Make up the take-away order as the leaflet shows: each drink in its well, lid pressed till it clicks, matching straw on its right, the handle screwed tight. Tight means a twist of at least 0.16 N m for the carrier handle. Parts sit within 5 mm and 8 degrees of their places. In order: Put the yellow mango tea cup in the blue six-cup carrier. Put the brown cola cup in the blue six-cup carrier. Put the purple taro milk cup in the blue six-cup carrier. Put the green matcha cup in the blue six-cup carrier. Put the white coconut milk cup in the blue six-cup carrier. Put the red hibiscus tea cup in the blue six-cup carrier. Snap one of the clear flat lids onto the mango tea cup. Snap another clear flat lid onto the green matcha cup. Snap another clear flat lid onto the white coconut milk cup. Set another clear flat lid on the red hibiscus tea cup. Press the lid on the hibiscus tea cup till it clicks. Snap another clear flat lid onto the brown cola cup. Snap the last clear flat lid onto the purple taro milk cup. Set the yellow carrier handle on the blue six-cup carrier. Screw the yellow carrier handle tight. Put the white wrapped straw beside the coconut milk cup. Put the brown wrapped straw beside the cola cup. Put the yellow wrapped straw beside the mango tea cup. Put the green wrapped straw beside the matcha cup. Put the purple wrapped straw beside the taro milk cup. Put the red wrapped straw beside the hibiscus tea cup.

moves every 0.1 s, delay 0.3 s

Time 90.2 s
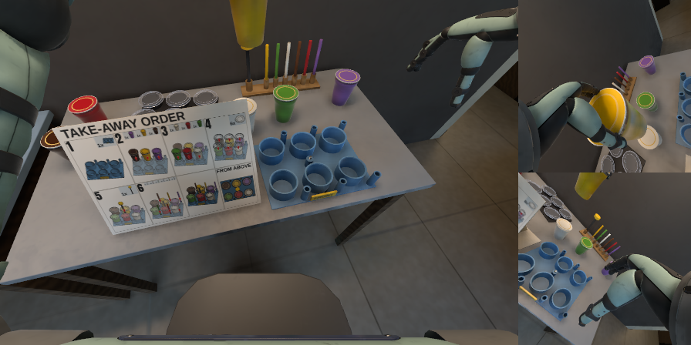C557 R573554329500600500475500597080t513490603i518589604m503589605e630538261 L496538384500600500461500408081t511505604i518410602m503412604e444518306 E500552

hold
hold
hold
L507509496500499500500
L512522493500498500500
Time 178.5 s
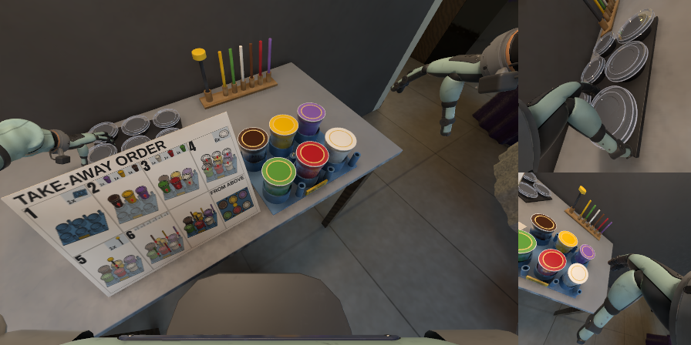C556 R574567328500600500475500597080t509476596i519602598m503601603e633533254 L372636358500600500467500406081t513516600i519410601m504398598e377562271 E500552

L548479516500494499500e509477518
L549481517500494500500e512480520
L550481517500494500500e514486521
L550481516500494499500e516489522
L549481515500494499500
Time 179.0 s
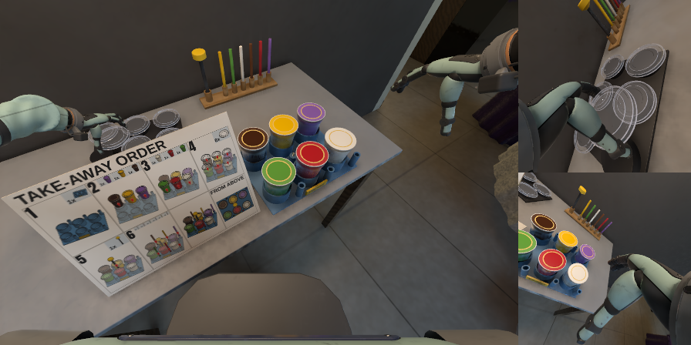C556 R574567328500600500475500597080t509476596i519602598m503601603e633533254 L390624365500600500476500403081t513516600i519410601m504398598e378551276 E500552

L549482514500494500500
L551484513500494500500
L552486512500494500500
L552487510500494500500
L552488507501494500500
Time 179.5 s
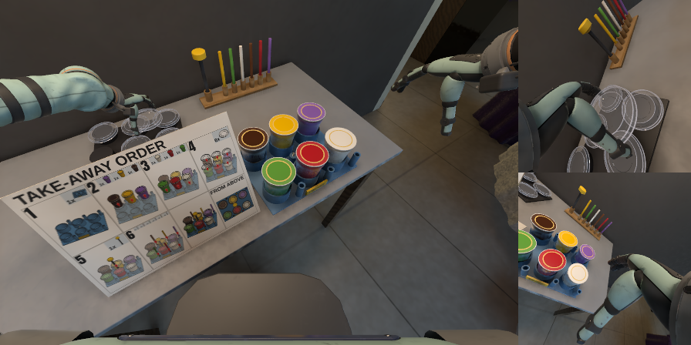C556 R574566328500600500475500597080t509476596i519602598m503601603e633533254 L420614375500600500488500401081t513516600i519410601m504398598e390544290 E500552

L553489504501494500500e532495523
L554491502500494500500
L554493500500494500500
L554494498501494499500
L553496496501494500500
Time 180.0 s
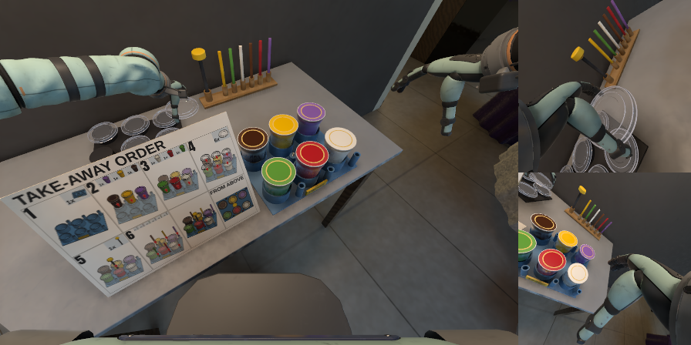C556 R574566328500600500475500597080t509476596i519602598m503601603e633533254 L449608380499600500500500400081t513516600i519410601m504398598e406542302 E500552

L553497494500494500500e545499516
L553499492500494500500
L553499491500494500500
L553500490500494500500
L553501489501494499500
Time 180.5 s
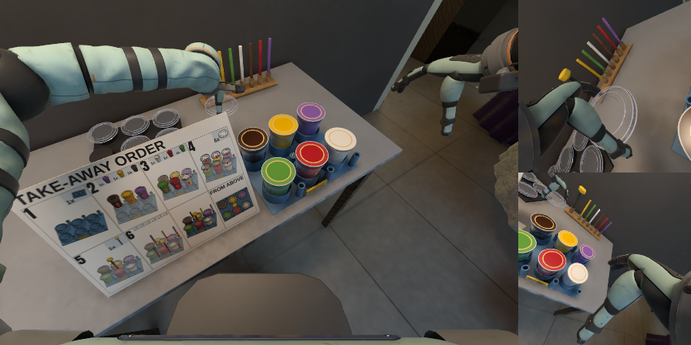C556 R574567328500600500475500597080t509476596i519602598m503601603e633533254 L479607378499600500511500401081t513516600i519410601m504398598e428542310 E500552

L551500489501495499500
L547500490501495500500
L541500491501495500500
L531499493e536505493
L520499495500498500500e527503493
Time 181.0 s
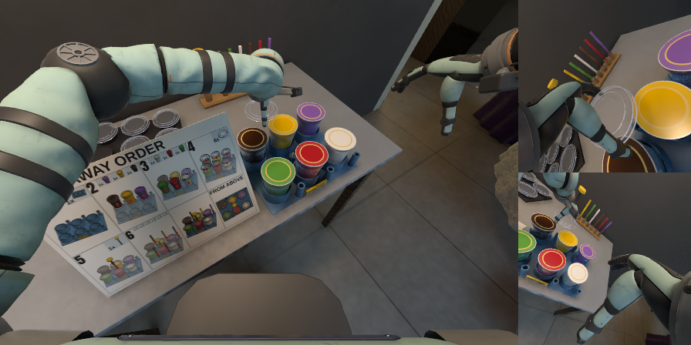C556 R574567328500600500475500597080t509476596i519602598m503601603e632533254 L505608374500600500522500402081t513516600i519410601m504398598e448544312 E500552

L510499496
hold
L498498499501500499500
hold
hold
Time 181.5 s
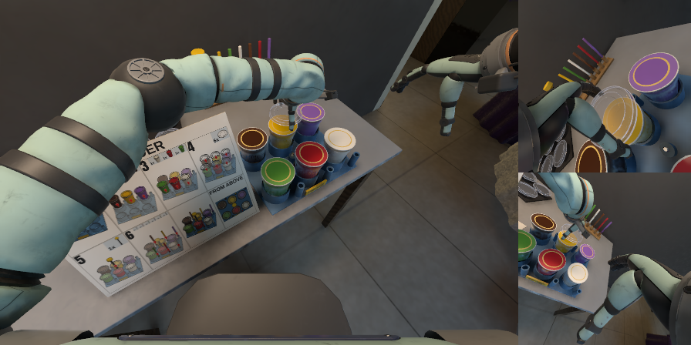C556 R574567328500600500475500597080t509476596i519602598m503601603e632533254 L521608371499600500527500404081t513516600i519410601m504398598e465546309 E500552

hold
hold
hold
L497498498
hold
hold
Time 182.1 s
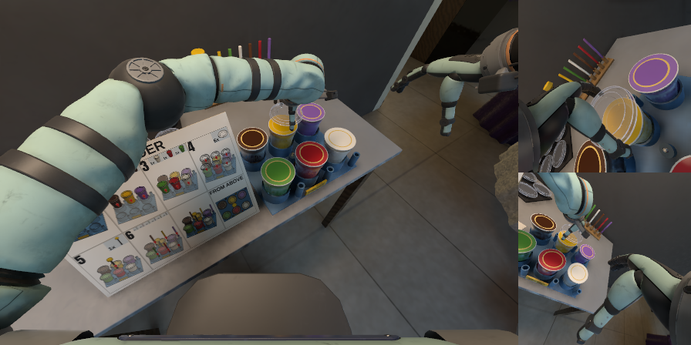C556 R574567328500600500475500597080t509476596i519602598m503601603e632533254 L521608371500600500527500404081t513516600i519410601m504398598e465546309 E500552

hold
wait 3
L497507500501500500500
L496515500503500499500
L497517500
L498517499501500500500
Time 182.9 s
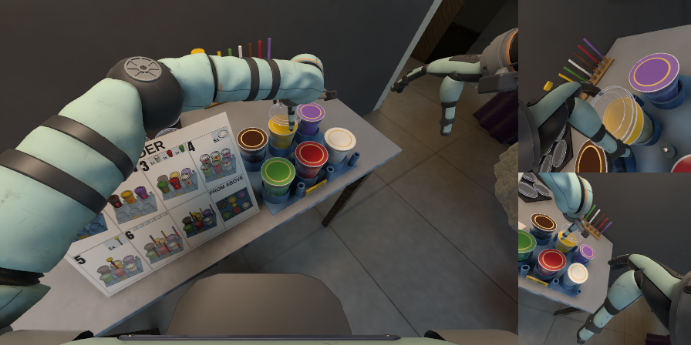C556 R574567328500600500475500597080t509476596i519602598m503601603e632533254 L520610371500600501527501404081t513516600i519410601m504398598e464547309 E500552

L498514499
L499510498
L499505498
L499503499
L499503499
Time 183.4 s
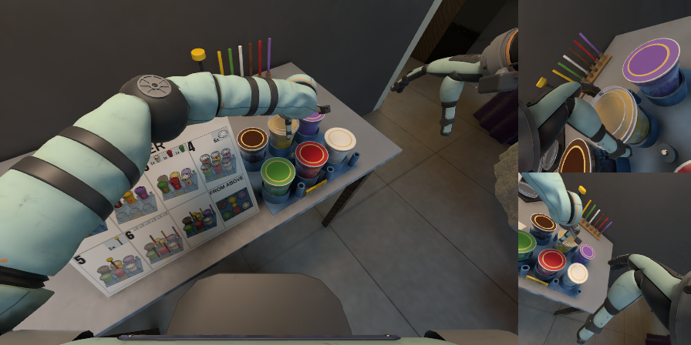C556 R574567328500600500475500597080t509476596i519602598m503601603e632533254 L519618372500600503527503404081t513516600i519410601m504398598e465552309 E500552

L499503498
hold
L499502499
hold
hold
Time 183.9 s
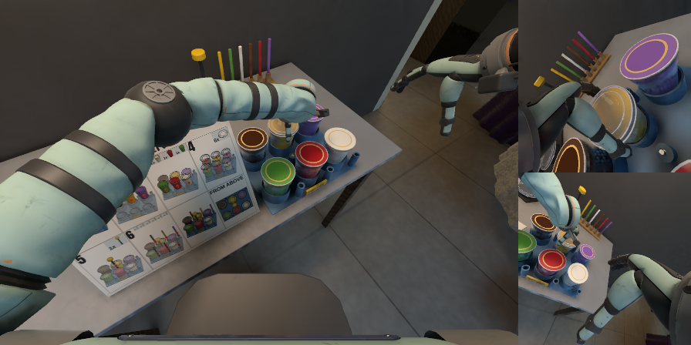C556 R574567328500600500475500597080t509476596i519602598m503601603e632533255 L519620372500600503527503404081t513516600i519409601m504398598e465554309 E500552

L499499498t500497501i500504501
L499497498t500499500i500501500
L500497497t500501500i500499500
L500496497t499502499i500499499m500498499
L499496497t499503499i500498499m500497498
L499495498t500503498i500498498m500497497
L499492498t499502499m500499499
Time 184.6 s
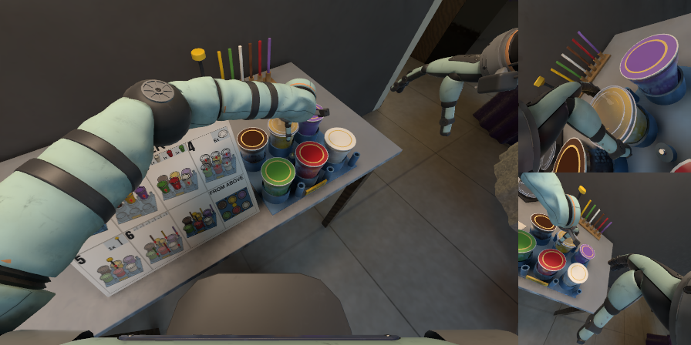C556 R574567328500600500475500597080t509476596i519602598m503601603e632533254 L520620371500600503527503404081t513516600i519408600m504398598e465553309 E500552

L499488498i500499499m500501501
L499482499t501501500i500499500
L499478499t501502499
L498484498t500504497i499496499
Lt500504498i499496499
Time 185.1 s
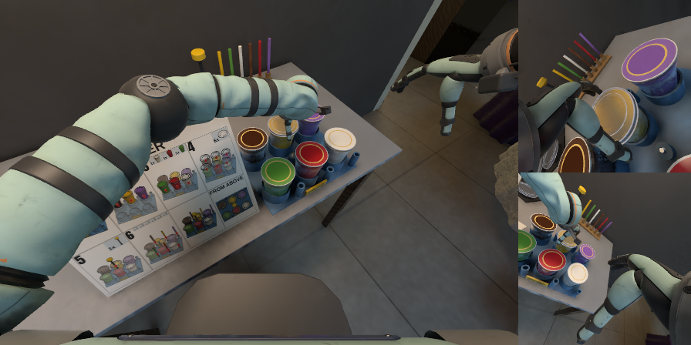C556 R574567328500600500475500597080t509476596i519602598m503601603e632533254 L520616371500600503527503404081t512519598i519405598m504396596e464550309 E500552

Lt500503498i499495499
Li499496499
L499497499t500499500i499499500m500501501
L499491499
L499485499499500500500
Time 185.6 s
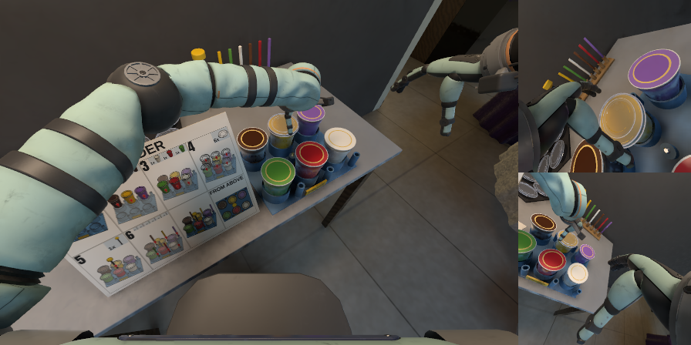C556 R574567328500600500475500597080t509476596i519602598m503601603e632533254 L519611371500600503527503404081t513523596i519400597m504397597e463548310 E500552

L499485499498500500500
L499488499498500500500
L499493499498500500500
hold
hold
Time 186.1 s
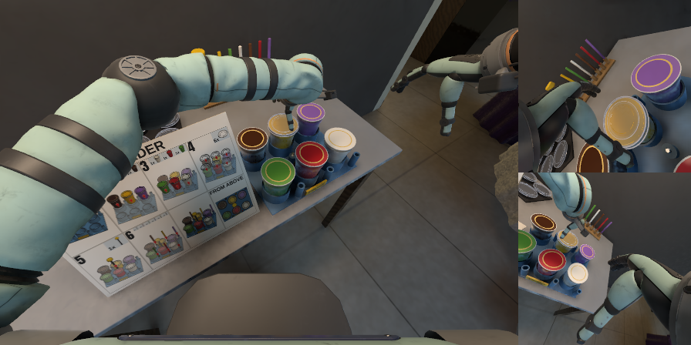C556 R574567328500600500475500597080t509476596i519602598m503601603e632533254 L520606371500600501527501404081t513522596i518399597m504398598e463545310 E500552

B500501499
B496507494
L498498498 B489518486
B483529476
B478539467
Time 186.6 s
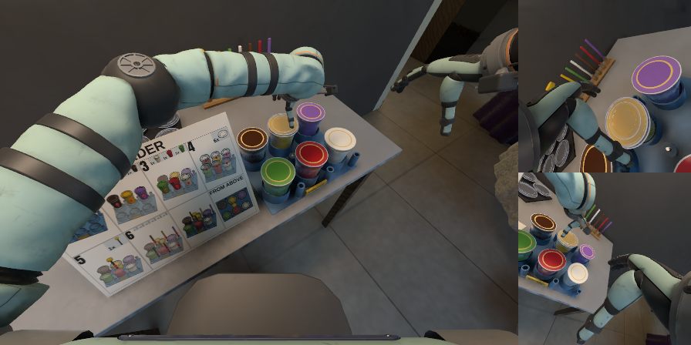C556 R574567328500600500475500597080t509476596i519602598m503601603e631533253 L519605371500600500527500404081t513522596i518399597m504398598e462545309 E500552

B473547461
B471551459
B472551458
B474548461
B477541467
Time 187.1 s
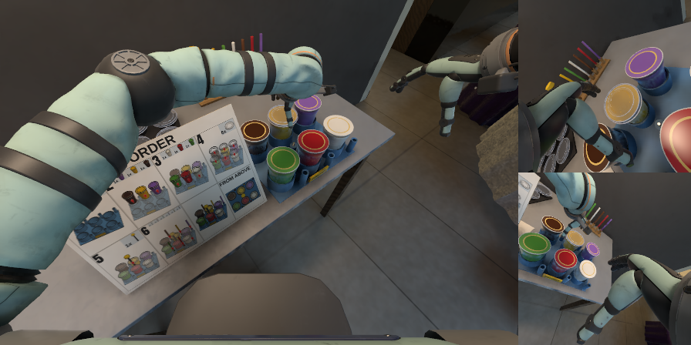C556 R573566327500600500475500597080t509476596i519602598m503601603e631533254 L519605371500600500527500404081t513522596i518399597m504398598e461544309 E500552

B482531475
B489519484
hold
hold
hold
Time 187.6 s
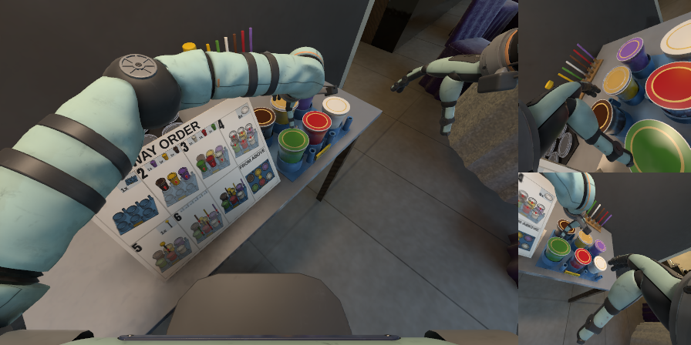C556 R574566329500600500475500597080t509476596i519602598m503601603e634534255 L520605372500600500527500404081t513522596i518399597m504398598e465546310 E500552

hold
hold
hold
hold
hold
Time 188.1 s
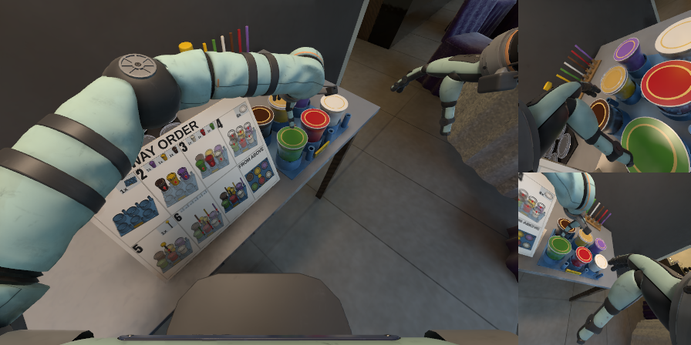C557 R574567328499600500475500597080t509476596i519602598m503601603e631533253 L519606371500600500527500404081t513522596i518399597m504398598e462545309 E500552

hold
L489490495500502500500
L477480490500503500500
L466472487500504500500
L460468485500505500500
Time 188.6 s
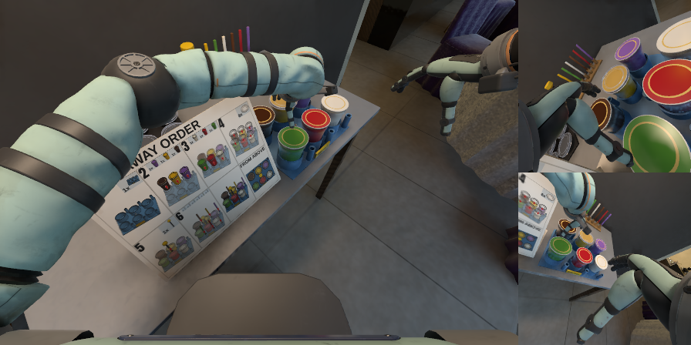C556 R574567328500600500475500597080t509476596i519602598m503601603e632533254 L519605371500600500527500404081t513522596i518399597m504398598e460544310 E500552

L458465484499506500500
L458465484499506501500
L458465484499506501500
L457465484499505500500
L454469484499505500500
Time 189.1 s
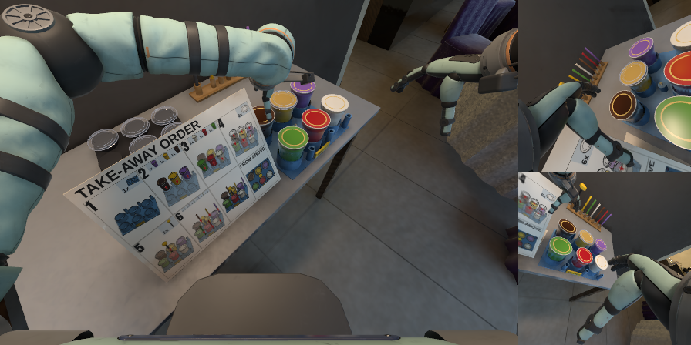C556 R574567328500600500475500597080t509476596i519602598m503601603e633533254 L503591365501600501519501402081t513522596i518399597m504398598e439533311 E500552

L451473485499506500500
L448480488499506501500
L446488491499506501500
L446499495499506500500
L446509498499506500500
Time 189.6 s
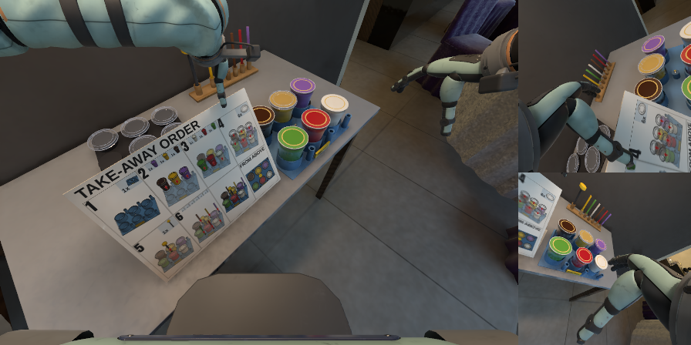C556 R574567328500600500475500597080t509476596i519602598m503601603e633533254 L476574356501600501507501400081t513522596i518399597m504398598e407523299 E500552

L449519501499505500500
L453528505500505501500e476515480
L458533507500506501500
L462537508500506500500
L464539509500506500500
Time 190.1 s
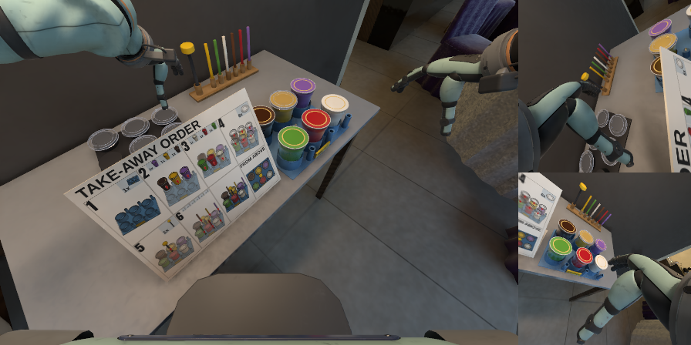C556 R574567328500600500475500597080t509476596i519602598m503601603e633533254 L448579355500600500496500400081t513522596i518399597m504398598e387529284 E500552

L465540510500506500500
L465540510500505500500
L465539510501505500500
L466539510501506500500
L467539510501506500500
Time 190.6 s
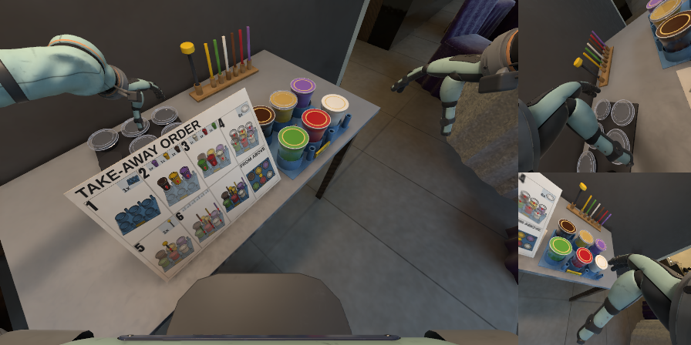C556 R574567328500600500475500597080t509476596i519602598m503601603e633533254 L428600361500600499484499401081t513522596i518399597m504398598e381540279 E500552

L469536509501505500500
L473531507500504500500
L480524505500503500500
L486515504501502500500
L493506502
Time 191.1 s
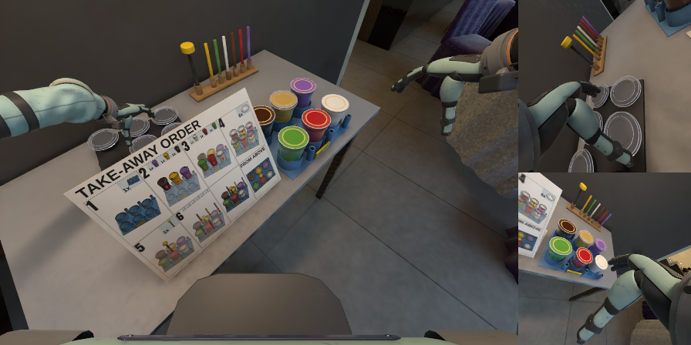C556 R574567328500600500475500597080t509476596i519602598m503601603e633533254 L411620366500600500475500403081t513522596i518399597m504398598e381550279 E500552

L499501499
hold
hold
hold
hold
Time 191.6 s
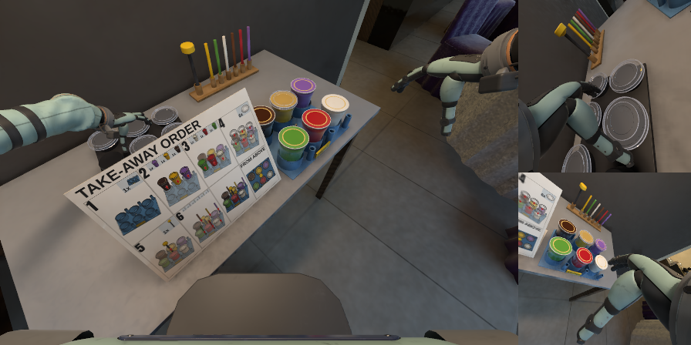C556 R574567328500600500475500597080t509476596i519602598m503601603e633533254 L405628368500600500471500404081t513522596i518399597m504398598e382555280 E500552

hold
L501498499
L502498499
hold
hold
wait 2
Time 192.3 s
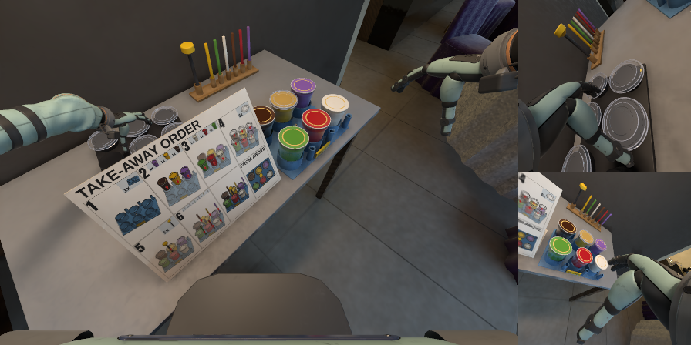C556 R574567328500600500475500597080t509476596i519602598m503601603e633533254 L405628368500600500471500404081t513522596i518399597m504398598e382555280 E500552

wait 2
L498508499
L497517500
L498521499
L499521499e506512506
L499517499
L500511499
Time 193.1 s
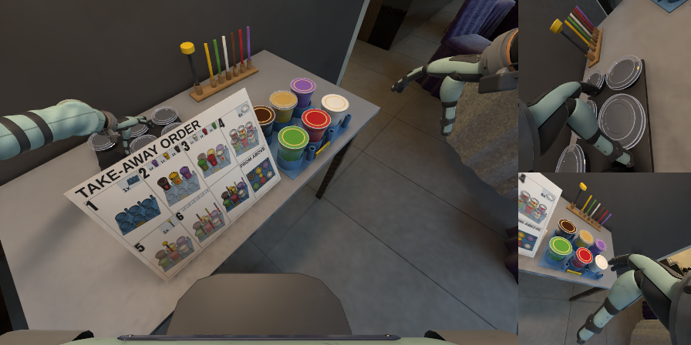C556 R574567328500600500475500597080t509476596i519602598m503601603e633533254 L404634368500600500471500404081t513522596i518399597m504398598e383560281 E500552

L500504499
hold
hold
Lt502500501i501503502
Lt502495504i501506503
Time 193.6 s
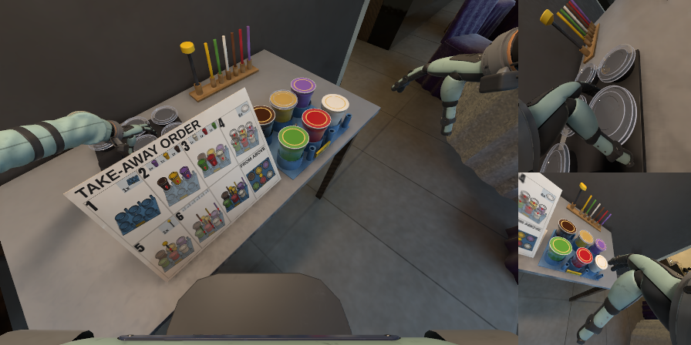C556 R574566328500600500475500597080t509476596i519602598m503601603e633533254 L404640368500600500471500404081t513522596i518399597m504398598e385562283 E500552

Lt503491505i501508503
Lt503492504i500508503
Lt503492503i500508503
Li500508503
Lt502495502
Lt502497502
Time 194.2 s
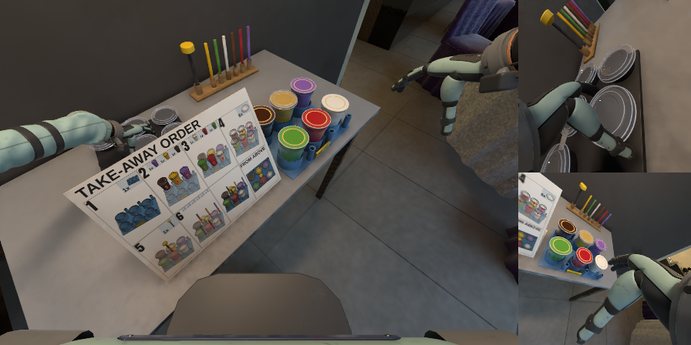C556 R574566328500600500475500597080t509476596i519602598m503601603e633533254 L404640368500600500471500404081t516517600i519406600m504398598e385562283 E500552

Lt503497501
L500499498t501496502
hold
hold
L501486499
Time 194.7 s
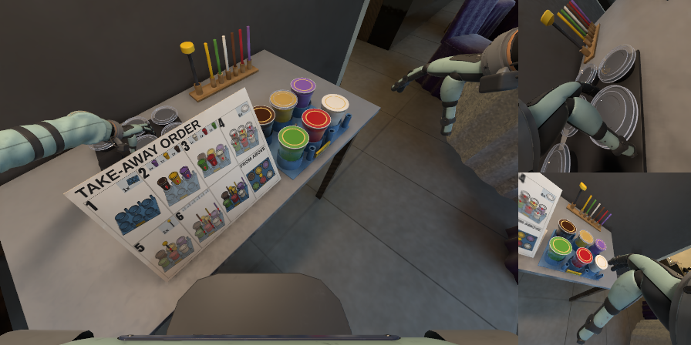C556 R574566328500600500475500597080t509476596i519602598m503601603e633533254 L404640368500600500471500404081t519517600i519408601m504398598e385562283 E500552

L503471497
L509461492500498501500
L516456486500497501500
L522454482499496500500
L525455480499496499500
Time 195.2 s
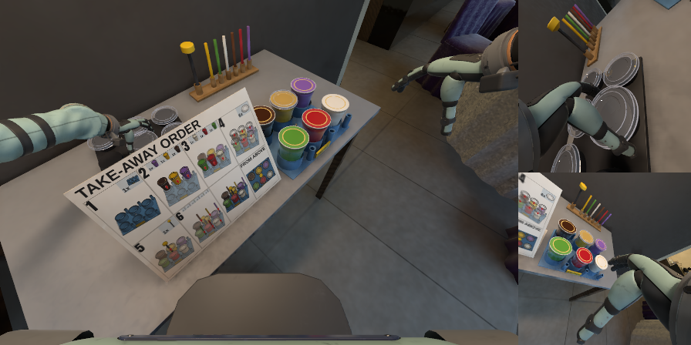C556 R574566328500600500475500597080t509476596i519602598m503601603e633533254 L406630367500600500473500404081t519518600i519408601m504398598e382555280 E500552

L526457479500496499500
L527458478499496500500
L527457478499496500500
L527456478499496500500
L527457478499496500500
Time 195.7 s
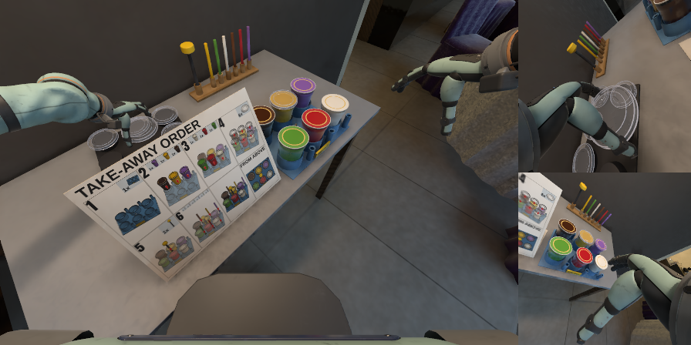C556 R574566328500600500475500597080t509476596i519602598m503601603e633533254 L417609358500600501479501402081t519518600i519408601m504398598e378543275 E500552

L527457479499496499500e503478497
L527456479499496499500e505480500
L527456479499496500500e506482502
L527457478500496500500
L528457478500496500500
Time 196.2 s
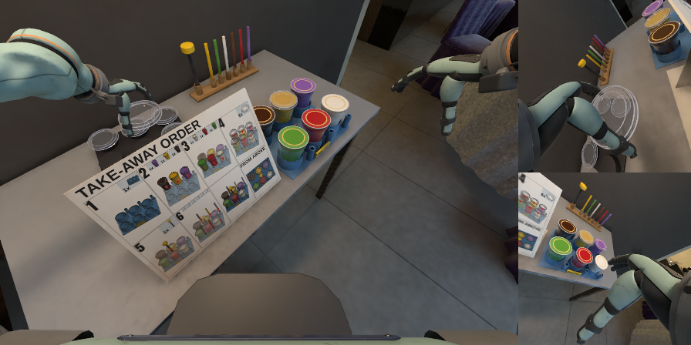C556 R574567328500600500475500597080t509476596i519602598m503601603e633533254 L433584346500600500488500401081t519518600i519408601m504398598e378530270 E500552

L529458479499496500500
L532460480499496500500
L537464482499496500500
L542470485499496500500
L547482491499496500500
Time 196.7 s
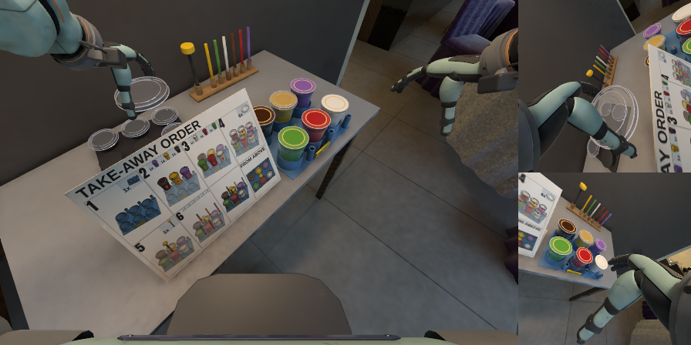C556 R574567328500600500475500597080t509476596i519602598m503601603e633533255 L449562335500600501496501400081t519518600i519408601m504398598e383520274 E500552

L550495497500496500500
L549508504500496500500
L545519509500496500500
L540528513501496499500
L537532515501496499500
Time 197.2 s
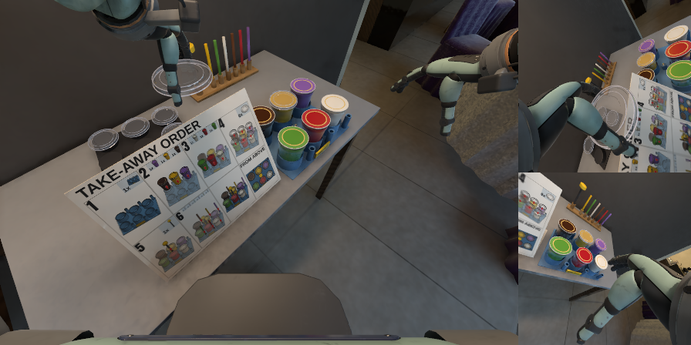C556 R574567328500600500475500597080t509476596i519602598m503601603e633533255 L474556332499600500504500400081t519518600i519408601m504398598e403509289 E500552

L534534516501496499500
L533536517501496499500
L532537517501496499500
L532537517501496499500
L532536517501496499500
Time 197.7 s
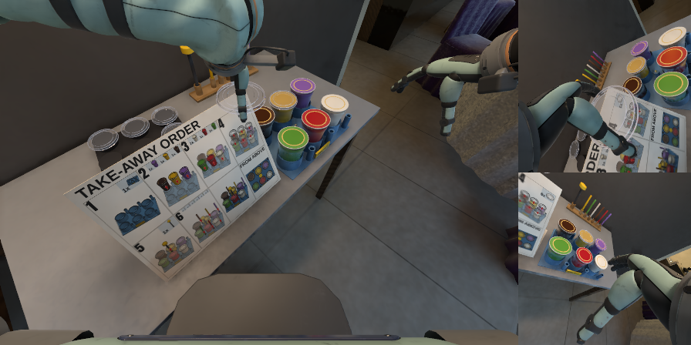C556 R574567328500600500475500597080t509476596i519602598m503601603e633533254 L494571340499600499512500401081t519518600i519408601m504398598e422513301 E500552

L532536517501496499500
L532536517501497499500
L532535517501497499500
L529533516501497499500
L525529514501497499500
